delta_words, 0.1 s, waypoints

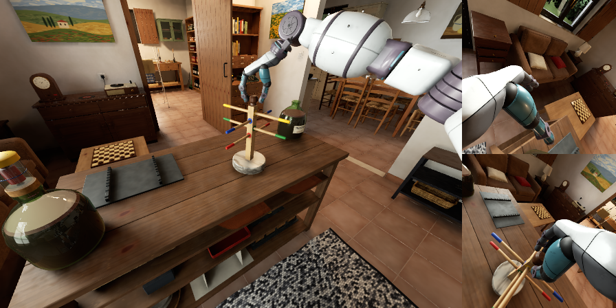R 95 180 700, 1 100 1, -90 1 44, 40, tips 21 28 153, 34 88 154, 9 88 154. L -692 164 110, -2 51 86, 93 -31 21, 119, tips 21 14 152, 30 -130 154, 6 -130 154. Base. Camera 522, 0 55 84, 100 0 0

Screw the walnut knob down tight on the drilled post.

R up 1 away 1 tipnear 1 ccw 20 tipleft 1 close 14t500509500i500492500m500491500 L up 1 tipaway 0i500500500m500500500 B500501500
